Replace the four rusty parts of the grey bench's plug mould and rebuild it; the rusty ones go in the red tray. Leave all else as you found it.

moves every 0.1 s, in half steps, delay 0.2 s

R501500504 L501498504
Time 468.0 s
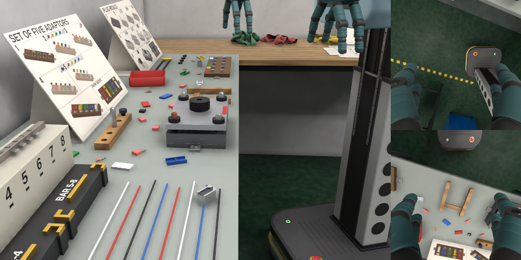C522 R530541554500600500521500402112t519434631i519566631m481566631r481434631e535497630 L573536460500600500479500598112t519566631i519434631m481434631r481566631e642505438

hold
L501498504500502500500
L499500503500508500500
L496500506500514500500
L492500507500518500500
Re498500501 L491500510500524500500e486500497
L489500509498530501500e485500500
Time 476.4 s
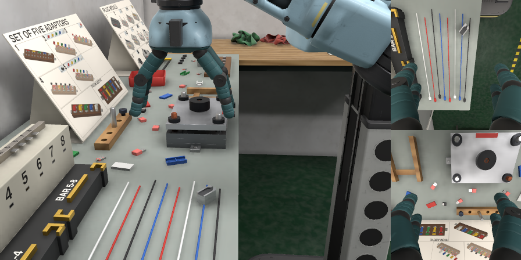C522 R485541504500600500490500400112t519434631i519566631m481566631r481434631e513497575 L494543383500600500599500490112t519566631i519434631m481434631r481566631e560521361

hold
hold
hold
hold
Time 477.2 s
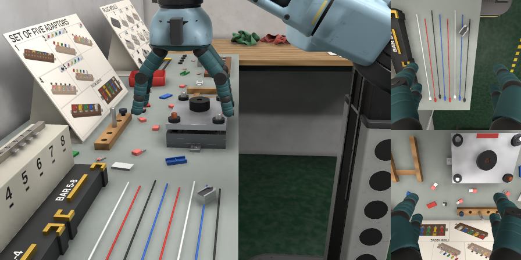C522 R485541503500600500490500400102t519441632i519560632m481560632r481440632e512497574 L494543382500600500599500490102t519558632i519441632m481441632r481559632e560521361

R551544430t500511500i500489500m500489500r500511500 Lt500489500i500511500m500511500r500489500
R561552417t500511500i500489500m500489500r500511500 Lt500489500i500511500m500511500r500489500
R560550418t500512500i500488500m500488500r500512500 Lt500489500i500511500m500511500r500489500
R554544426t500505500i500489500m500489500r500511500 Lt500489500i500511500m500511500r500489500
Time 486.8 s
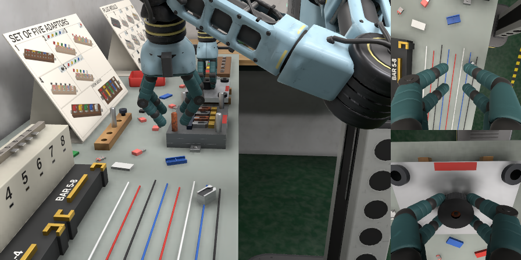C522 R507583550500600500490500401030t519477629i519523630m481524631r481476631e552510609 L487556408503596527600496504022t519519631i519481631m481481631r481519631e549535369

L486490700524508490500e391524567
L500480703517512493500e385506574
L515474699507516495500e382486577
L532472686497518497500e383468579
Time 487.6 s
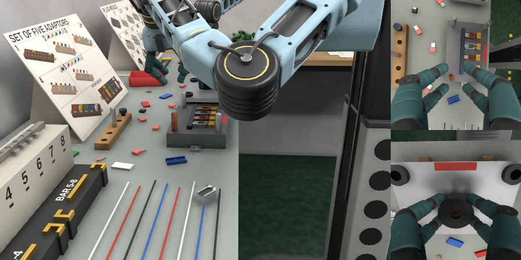C522 R507583550500600500490500401030t519477629i519523630m481524631r481476631e552510609 L487553471515592536599487491022t519519631i519481631m481481631r481519631e512534393

L541516559469506515500e440414559
L531522535469502515500e453416554
L522522517470500516500e463420543
L515522505474498515500e474432536
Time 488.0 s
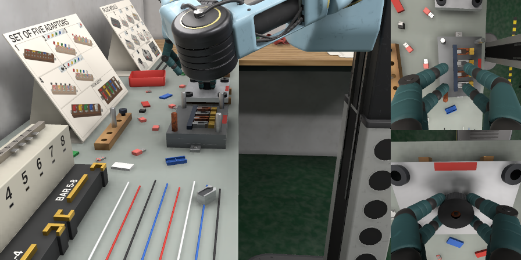C522 R507583550500600500490500401030t519477629i519523630m481524631r481476631e552510609 L495555485511598519599491487022t519519631i519481631m481481631r481519631e500520403

L507518497477496513500e481444529
L504512494483496511500e487456522
L501508493
L502502495495500504500
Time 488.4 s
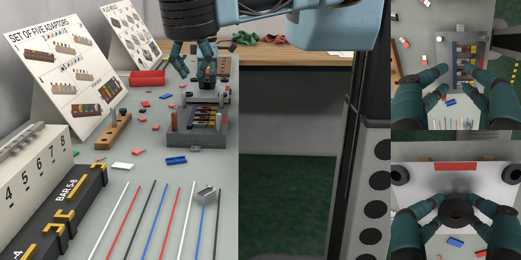C522 R507583551500600500490500401030t519477629i519523630m481524631r481476631e552510609 L496558486503600503599498489022t519519631i519481631m481481631r481519631e497509409

hold
hold
hold
hold
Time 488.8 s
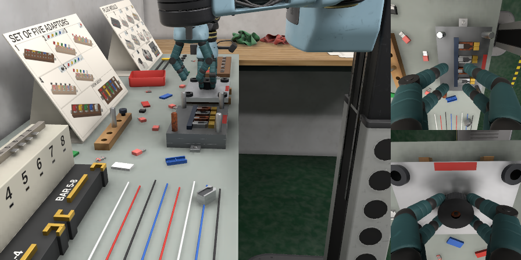C522 R507583550500600500490500401030t519477629i519523630m481524631r481476631e552510610 L496559486500600500599500490022t519519631i519481631m481481631r481519631e496508410

hold
L501500493
hold
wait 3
L503506497
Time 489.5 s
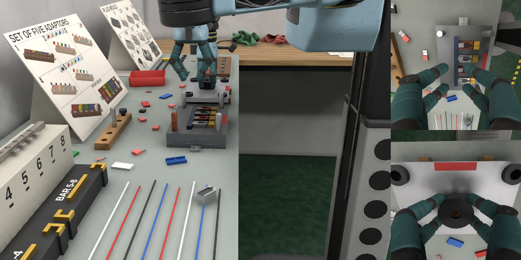C522 R507583550500600500490500401030t519477629i519523630m481524631r481476631e552510610 L496559485500600500599500490022t519519631i519481631m481481631r481519631e496508409

L503514497
L503530497
L503542497
L503552497
L503554497503498501500
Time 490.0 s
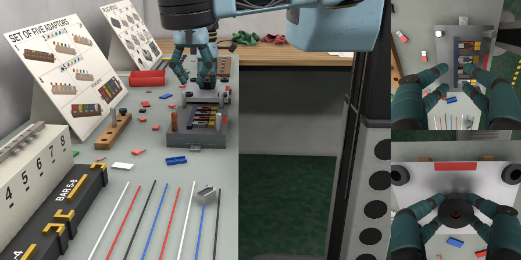C522 R507583550500600500490500401030t519477629i519523630m481524631r481476631e552510610 L496564485500600500599500490022t519519631i519481631m481481631r481519631e497510409

L503544497
L503532497
hold
hold
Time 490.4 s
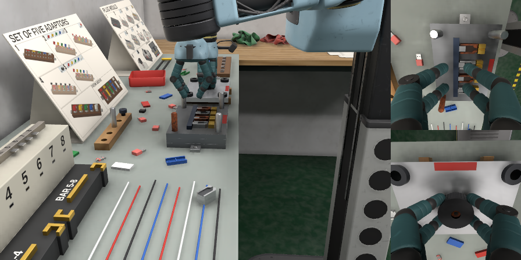C522 R507583550500600500490500401030t519477629i519523630m481524631r481476631e552510610 L496572485500600500600500491022t519519631i519481631m481481631r481519631e497514408

hold
hold
L502508499
L502518499500502500500
L502532499
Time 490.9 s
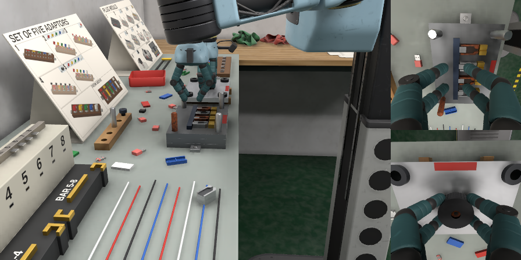C522 R507583550500600500490500401030t519477629i519523630m481524631r481476631e552510610 L496573485500600500600500491022t519519631i519481631m481481631r481519631e497514408

L504540499
L504540499
L504536499
L503530497e501508504
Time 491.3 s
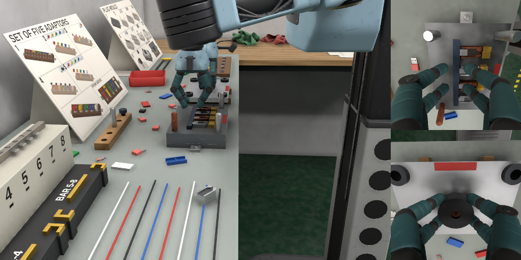C522 R507583550500600500490500401030t519477629i519523630m481524631r481476631e552510610 L496579485500600500599500490022t519519631i519481631m481481631r481519631e498517409

L503526497
L503516497
hold
L501502497
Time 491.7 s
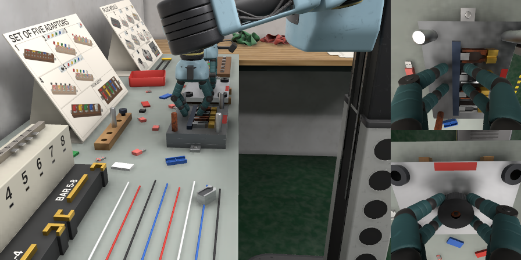C522 R507583550500600500490500401030t519477629i519523630m481524631r481476631e552510610 L496584486500600500599500490022t519519631i519481631m481481631r481519631e498519409

Lt500495500i500505500m500505500r500495500
hold
Lt500495500
Lt500495500i500505500m500505500r500495500
Lt500495500i500505500m500505500r500495500
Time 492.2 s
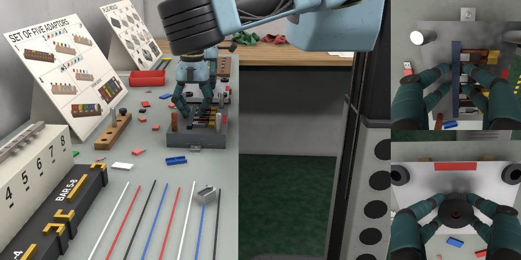C522 R507583550500600500490500401030t519477629i519523630m481524631r481476631e552510609 L496584486500600500599500490015t519515631i519485631m481485631r481515631e498519409

Lt500495500i500505500m500505500r500495500
Lt500495498i500507497m500507497r500493497
Lt500485492i500523488m500523488r500477488
Lt500476485i500536476m500535476r500465476
Lt500473483i500539471m500538471r500462471
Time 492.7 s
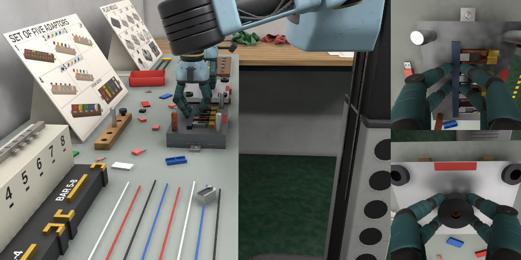C522 R507583550500600500490500401030t519477629i519523630m481524631r481476631e552510609 L496584486500600500599500490008t518512631i519488631m481488631r481512631e498519409

Lt500474484i500538472m500537472r500463472
L503492497
L503484497r500463473
L501472497t500475485
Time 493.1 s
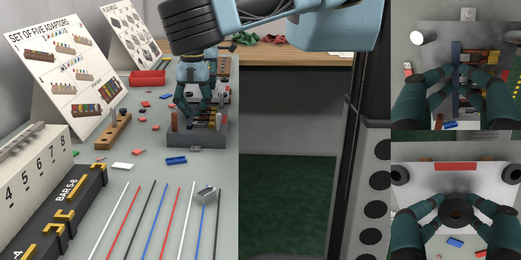C522 R507583550500600500490500401030t519477629i519523630m481524631r481476631e552510610 L496584486500600500599500490005t518510630i519489630m481489630r481511630e498519409

L502466499
L504466499
L504468499
L503478497
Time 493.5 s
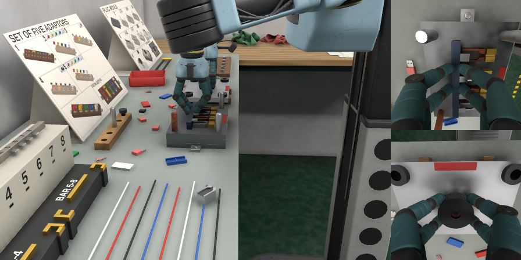C522 R507583550500600500490500401030t519477629i519523630m481524631r481476631e552510610 L496580486500600501599500490005t518510630i519489630m481489630r481511630e498517409

hold
hold
hold
R503500497t499519493i500469486m500468486r500532486 L501488497
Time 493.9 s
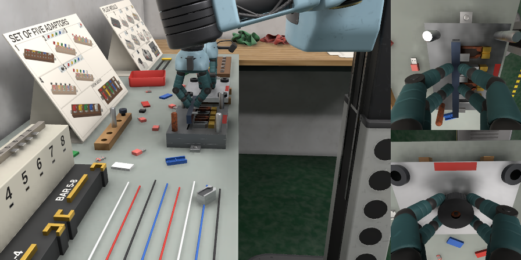C522 R507583550500600500490500401030t519477629i519523630m481524631r481476631e552510610 L496577485500600500599500490005t518510630i519489630m481489630r481511630e498516409

Rt500507498i500489497m500488497r500512497 L503476497
Rt500499500i500501500m500501500r500499500 L501456493
Rt500497500i500503500m500503500r500497500 L500442485
R502500499t500495500i500505500m500505500r500496500 L498436468
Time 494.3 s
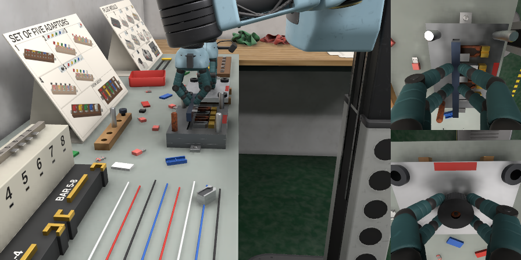C522 R507583550500600500490500401032t519476630i519524630m481525631r481474631e552510609 L496574485500600501599500490005t518510630i519489630m481489630r481511630e498515408

R502498499t499493501i500508500m500507500r500494500 L496438448
R502490499t499492501i500509500m500507500r500494500 L494454421e525468428
R503476497t499496501i500505500m500504500r500496500 L493470397
R503456497 L491484381
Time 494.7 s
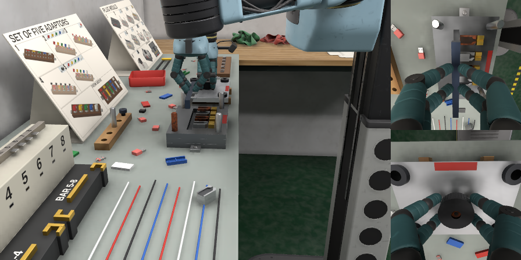C522 R507583551500600500490500401046t519469630i519531631m481532631r481469631e552510609 L496564478500600501599500490005t518510630i519489630m481489630r481511630e499510401

R500438496 L490492373
R498426490e497472503 L489498371
R496424480t500506500i500495500m500494500r500506500 L492500372
R491430461t500512500i500489500m500488500r500512500 L492500372
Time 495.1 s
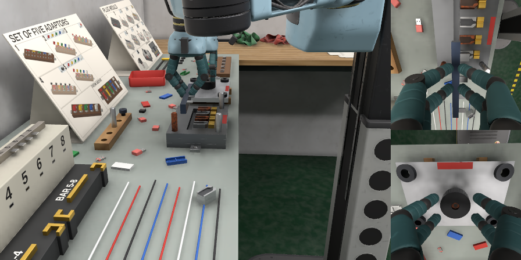C522 R507574550500600500490500401050t518467631i519533631m481533631r481467631e553508610 L494562458500600501599500490005t518510630i519489630m481489630r481511630e510508383

R484440439t500512500i500488500 L492498372
R476458413t500502500i500496500m500496500r500504500 L489498371
R468474388t500511496i500482495m500482494r500518494 L489498371
R464488372t500503499i500496499m500495499r500505499 L490500373
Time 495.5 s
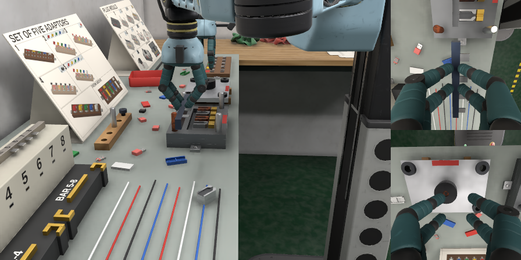C522 R505564541500600500490500401029t518478631i519524631m481523631r481477631e544505606 L492563437500600501599500490005t518510630i519489630m481489630r481511630e527506368

R461494365t500514496i500481494m500481493r500519493e378500400 L491498376
R462498362t500496502i500504502m500504502r500496502 L492498389
R462498362t500496502m500506503r500494503 L494496405
R463498364 L496496431
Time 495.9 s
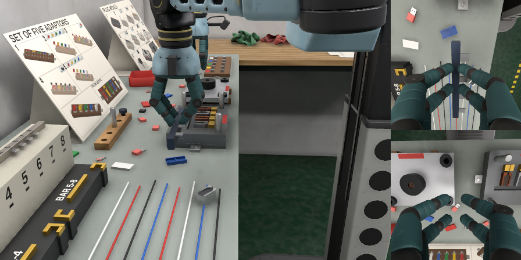C522 R498563519501600501490501401008t518487628i519511627m481510627r481490627e523505591 L490563416500600501599500490005t518510630i519489630m481489630r481511630e544504361

R461498365i500505502 L497496456
R461500365 L500498478
R461500365
R461500365e466500363
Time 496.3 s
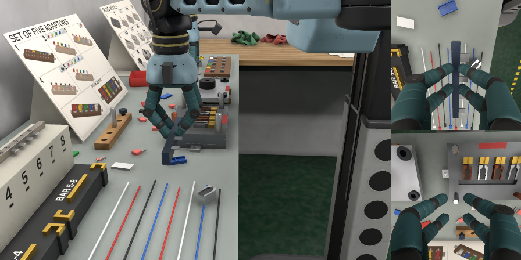C522 R491562496501600501490501401023t518480631i519520631m481520631r481481631e510506569 L489563406500600501599500490005t518510630i519489630m481489630r481511630e550503360

R462500369e479496368 L503496501498500501500
R465500380497498503500
R470504398 Lt500476486i500538471m500538472
R478516425
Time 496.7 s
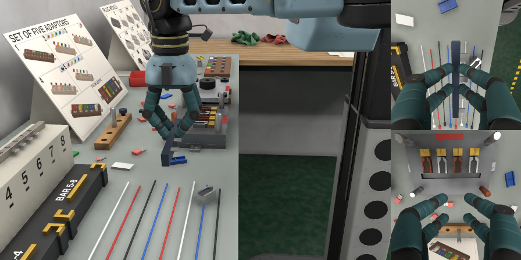C522 R485562473501600501490501401024t518480631i519520631m481520631r481480631e505506546 L489563406500600500599500490005t518510630i519489630m481489630r481511630e550502360

R485530452
R493536477
R497534493
hold
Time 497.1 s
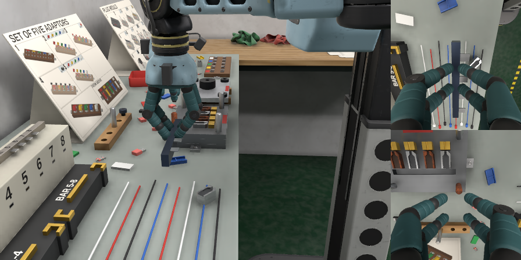C522 R481566462501600501491501400024t518480631i519520631m481520631r481480631e506508535 L489563406500600500599500490005t518510630i519489630m481489630r481511630e550502360

R501510502
hold
hold
hold
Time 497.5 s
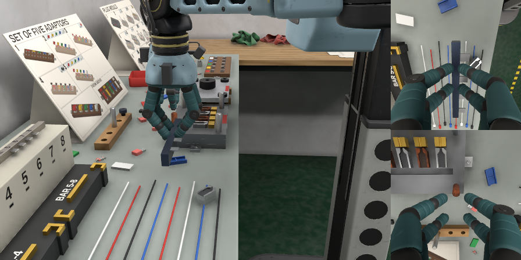C522 R481569462500600500491500400024t518480631i519520631m481520631r481480631e507509534 L489563406500600500599500490005t518510630i519489630m481489630r481511630e550502360

hold
hold
L502496506
L503496507
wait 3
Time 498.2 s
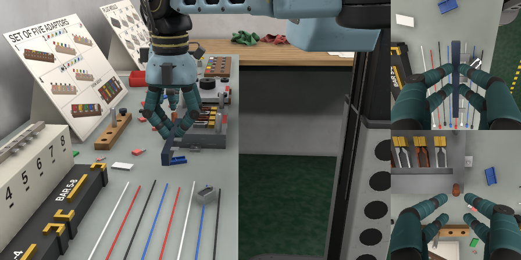C522 R481569462500600500490500400024t518480631i519520631m481520631r481480631e506509534 L489563406500600500599500490005t518510630i519489630m481489630r481511630e550502360

R501508502
R499516503
R498530501
R499538503
R503538501
